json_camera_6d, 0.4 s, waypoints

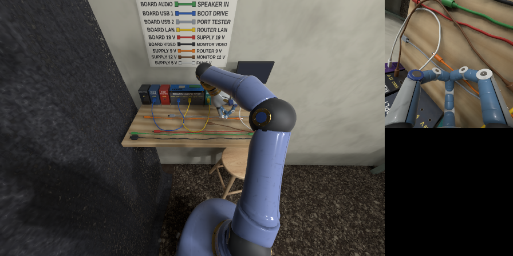R 187 -70 662, 55 62 56, -83 36 42, 0, tips 0 -6 132, 8 5 132, -7 5 133. Base. Head 0 44. Camera 439, 0 -72 -69
{"arm": {"position": [0.187, -0.070, 0.662], "rotation": [-0.060, 0.697, -0.714, -0.834, 0.359, 0.420], "gripper": 0.000, "thumb": [0.000, -0.006, 0.132], "index": [0.008, 0.005, 0.132], "middle": [-0.007, 0.005, 0.133]}, "base": [0.000, 0.000, 0.000], "head": [-0.001, 0.767]}

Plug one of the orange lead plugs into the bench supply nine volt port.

{"arm": {"position": [0.223, -0.054, 0.674], "rotation": [-0.060, 0.697, -0.714, -0.834, 0.358, 0.420], "gripper": 0.019, "thumb": [0.000, -0.016, 0.133], "index": [0.014, 0.008, 0.133], "middle": [-0.015, 0.008, 0.133]}, "base": [0.000, 0.000, -0.001], "head": [-0.001, 0.767]}
